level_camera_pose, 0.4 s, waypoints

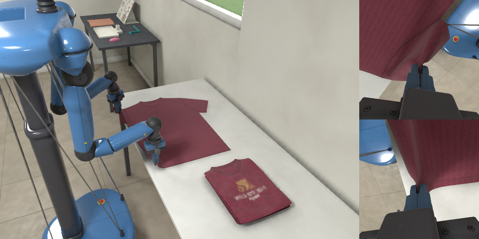R -108 996 1088, 0 100 0, 91 0 41, 4. L -363 957 1505, 9 100 4, -64 9 -76, 6. Base. Camera 1050, 1 56 83, 100 -2 0
R473749522500600500591500541004 L409739626509600504436509424006 B500500500

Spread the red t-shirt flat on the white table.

R477747523500600500591500541002 L420730631515599507427516434008
